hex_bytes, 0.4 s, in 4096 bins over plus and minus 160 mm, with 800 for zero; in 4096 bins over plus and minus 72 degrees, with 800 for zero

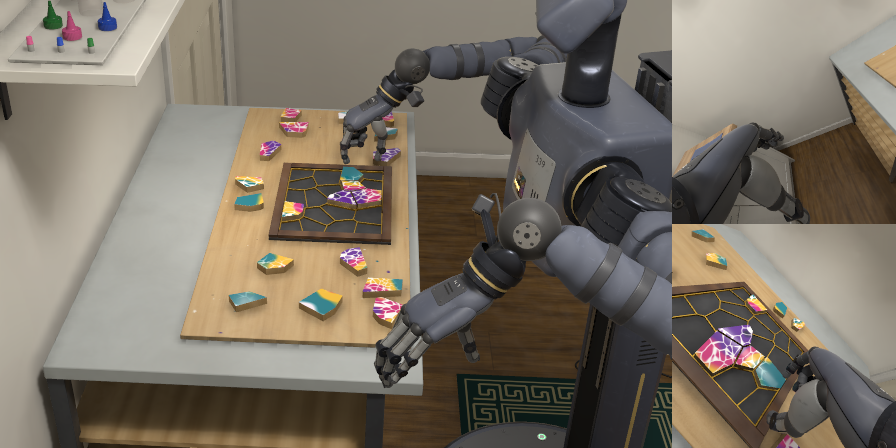R 66 969 1767, 0 100 0, -98 0 -19, 34, tips 14 13 124, 14 81 126, 6 44 74, -10 40 65, -21 39 59. L 125 787 904, 0 100 0, 98 0 20, 96, tips 15 12 123, 21 -106 124, 4 -106 125, -13 -107 122, -28 -104 102. Base. Camera 1867, 1 54 84, 100 -1 0

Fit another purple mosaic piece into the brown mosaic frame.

35157E80C7FC80396BA38800800800800800800800800800800800800800800800800800800800800800000800800800800800800800800800800800800800800800800800800
